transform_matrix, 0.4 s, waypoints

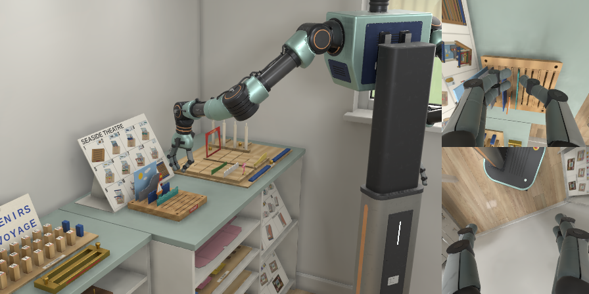R 94 -254 70, 0 0 -100, 94 34 0, 126, tips 0 -75 146, 12 74 147, -12 74 147. L 396 604 126, 8 9 -99, -78 -62 -12, 13, tips 0 16 146, 12 -15 146, -12 -15 147. Base. Camera -1484 1227 882, 87 -37 -32, -39 -92 0
right matrix: -0.341 0.940 0.000 0.094 0.940 0.341 0.000 -0.254 0.000 0.000 -1.000 0.070; gripper: 0.126; thumb: 0.000 -0.075 0.146; index: 0.012 0.074 0.147; middle: -0.012 0.074 0.147
left matrix: 0.622 -0.779 0.082 0.396 -0.783 -0.616 0.085 0.604 -0.016 -0.117 -0.993 0.126; gripper: 0.013; thumb: 0.000 0.016 0.146; index: 0.012 -0.015 0.146; middle: -0.012 -0.015 0.147
base: 0.000 0.000 0.000

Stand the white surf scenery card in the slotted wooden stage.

right matrix: -0.341 0.940 0.000 0.094 0.940 0.341 0.001 -0.254 0.001 0.000 -1.000 0.070
left matrix: 0.636 -0.767 0.085 0.461 -0.772 -0.632 0.075 0.465 -0.004 -0.113 -0.994 0.105; thumb: 0.000 0.016 0.145
